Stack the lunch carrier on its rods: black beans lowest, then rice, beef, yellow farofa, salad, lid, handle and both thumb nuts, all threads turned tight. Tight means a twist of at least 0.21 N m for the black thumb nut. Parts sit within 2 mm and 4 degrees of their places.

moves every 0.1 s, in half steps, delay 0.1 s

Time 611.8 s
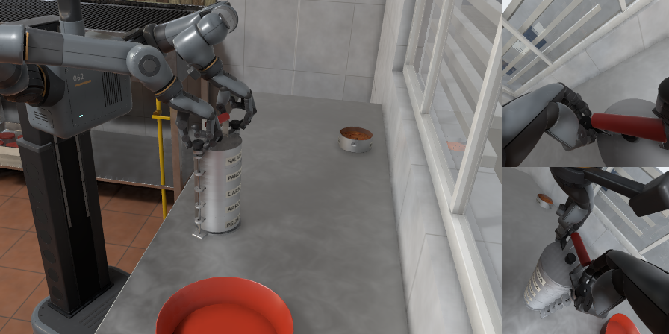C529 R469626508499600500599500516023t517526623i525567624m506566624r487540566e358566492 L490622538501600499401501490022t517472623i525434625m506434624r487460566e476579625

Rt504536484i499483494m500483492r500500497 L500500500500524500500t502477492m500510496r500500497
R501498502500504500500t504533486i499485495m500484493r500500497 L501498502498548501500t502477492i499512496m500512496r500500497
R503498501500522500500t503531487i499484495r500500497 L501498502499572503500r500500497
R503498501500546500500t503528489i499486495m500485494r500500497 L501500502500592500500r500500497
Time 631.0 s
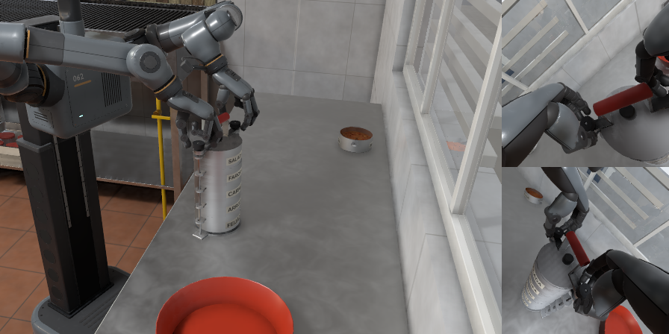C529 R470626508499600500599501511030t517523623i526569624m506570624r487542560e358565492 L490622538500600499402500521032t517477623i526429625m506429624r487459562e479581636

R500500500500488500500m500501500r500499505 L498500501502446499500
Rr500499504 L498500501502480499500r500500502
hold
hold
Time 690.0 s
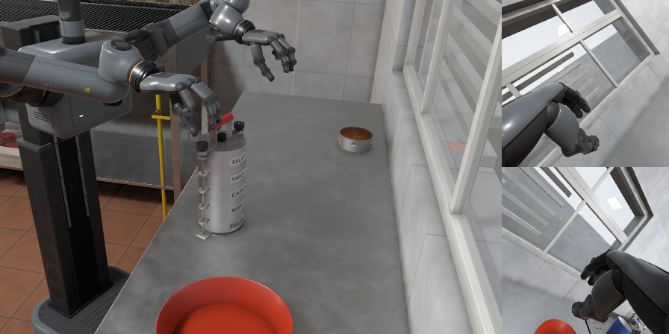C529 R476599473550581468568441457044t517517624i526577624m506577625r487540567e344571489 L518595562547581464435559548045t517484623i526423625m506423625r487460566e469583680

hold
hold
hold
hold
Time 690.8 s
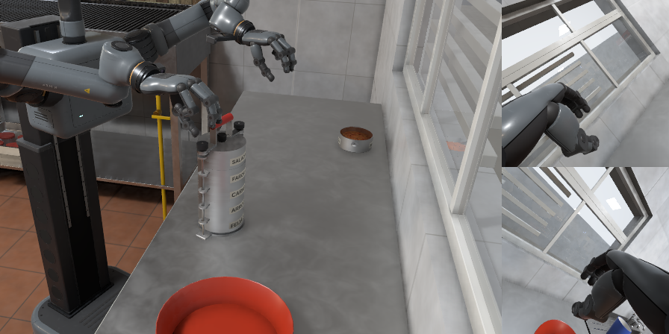C529 R476599473550580468568440457044t517517624i526577624m506577625r487540567e344571489 L518595562547581464435559548045t517484623i526423625m506423625r487460566e469583680

done
